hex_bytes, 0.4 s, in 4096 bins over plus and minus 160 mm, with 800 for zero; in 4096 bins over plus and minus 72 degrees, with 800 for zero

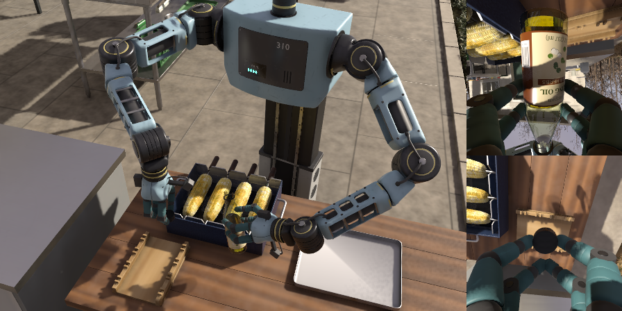R -187 818 765, 0 100 0, -16 0 -99, 23, tips 19 -18 130, 19 21 130, -19 6 130, -19 -3 130. L -4 888 799, -79 35 51, -57 -9 -82, 42, tips 19 28 130, 19 -30 131, -19 -30 131, -19 28 130. Base. Camera 1068, 0 64 77, 100 1 0

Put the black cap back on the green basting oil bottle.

8AB7E081F800800800ECD80080080080D808809800800800800800800B0C8777787A071A788C1E800800800800800800800800800800800800800800800
